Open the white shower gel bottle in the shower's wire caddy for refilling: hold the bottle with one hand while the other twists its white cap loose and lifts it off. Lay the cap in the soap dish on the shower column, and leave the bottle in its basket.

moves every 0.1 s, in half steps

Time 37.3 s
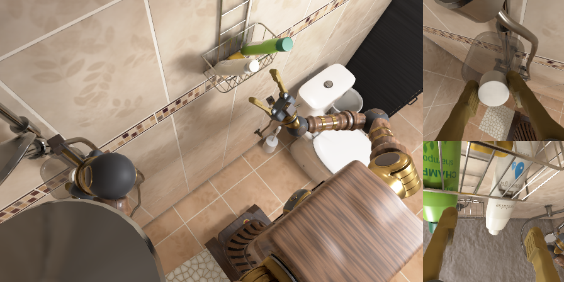C567 R544688371435429528441523422093e656735361 L435655290442579521534500594036e475644206

hold
hold
hold
R503498494 L497504497
L487510498
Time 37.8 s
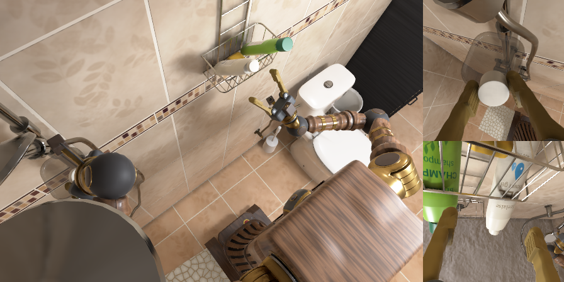C567 R544688371435429528441523422093e656735361 L435655290442579521534500594036e475644206

L476518500
L470522503
L473524503
L480522502
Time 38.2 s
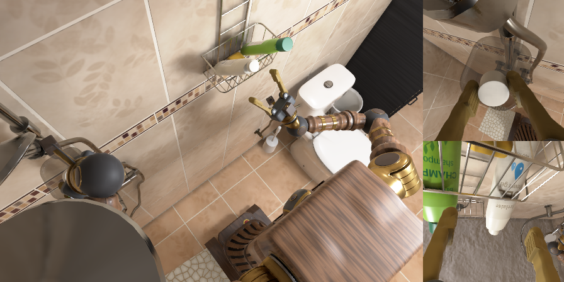C567 R544688371435429528441523422093e656735361 L429660291442579521534500594036e473646206

L490516501
L496510498500500500516
hold
hold
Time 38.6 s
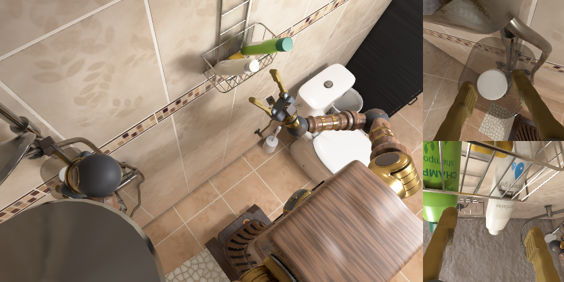C567 R544688371435429528441523422093e656735361 L427662292442579521534500594052e473647206

hold
hold
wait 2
L509492495
L515484492501500501503
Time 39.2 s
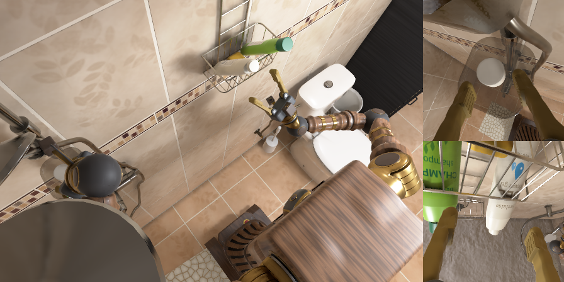C567 R544688371435429528441523422093e656735361 L427662292442579521534500594052e473647206

L526472487
L541462482501500504513
L559458476504500510500e506484516
L575458470505500514511e508488506
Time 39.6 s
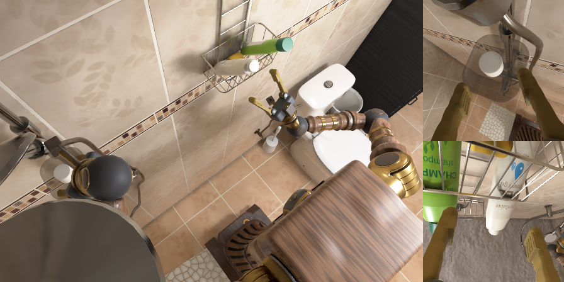C567 R544688371435429528441523422093e656735361 L434656290440577522534500594065e475645204

L582462466508500517500
L582464466506500519505
L568470471505500514500
L551478478504500510500
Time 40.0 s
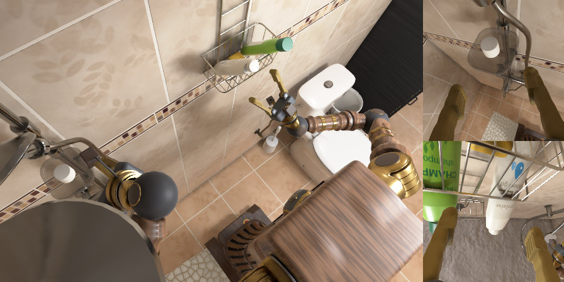C567 R544688371435429528441523422093e656735361 L447650284431568525534500594080e477644199

L527488489
L513496494
hold
hold
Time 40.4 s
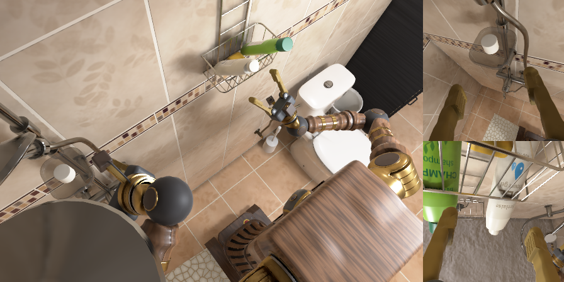C567 R544688371435429528441523422093e656735361 L450648283430567526534500594080e478644198

hold
hold
hold
hold
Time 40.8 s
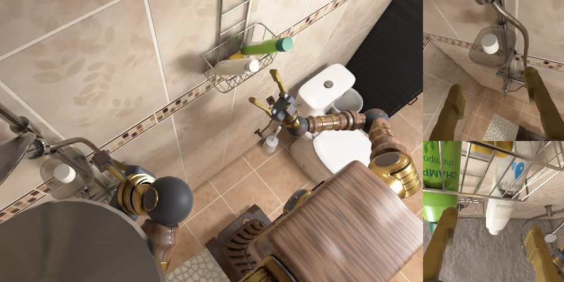C567 R544688371435429528441523422093e656735361 L450648283430567526534500594080e478644198

hold
hold
hold
hold
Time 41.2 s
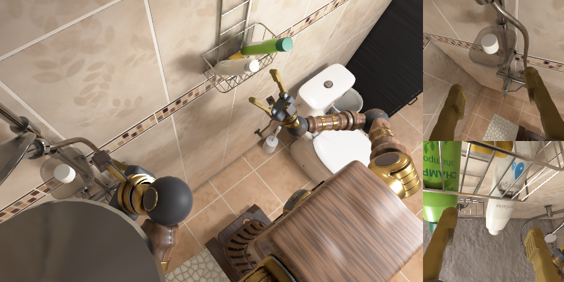C567 R544688371435429528441523422093e656735361 L450649283430567526534500594080e478644198

done
